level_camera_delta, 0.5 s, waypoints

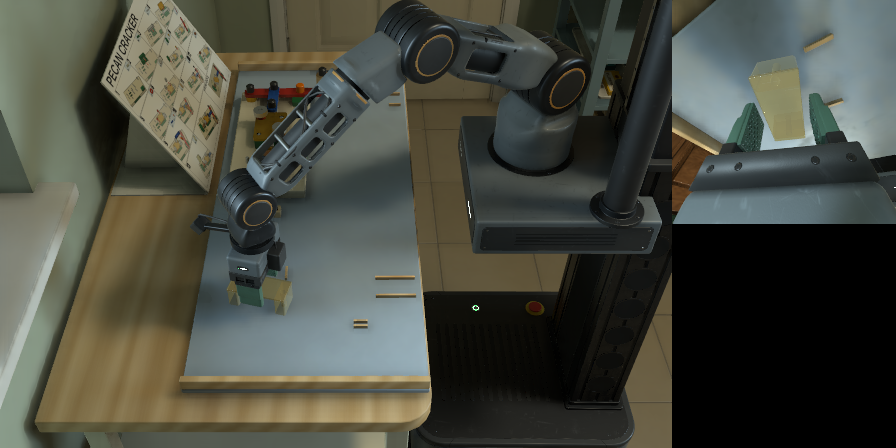R -148 970 857, 0 100 0, 28 0 96, 58. Base. Camera 1025, -2 70 72, 100 2 0

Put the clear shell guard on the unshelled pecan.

R500500500500500500457 B500500500
